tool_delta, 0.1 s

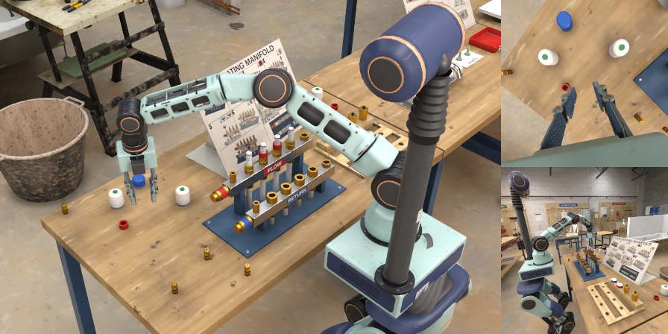R -290 1145 1325, -1 99 11, 98 -1 21, 41. Base. Camera 1253, 0 62 78, 100 0 0

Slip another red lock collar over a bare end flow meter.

R493456536502502497500 B500500500
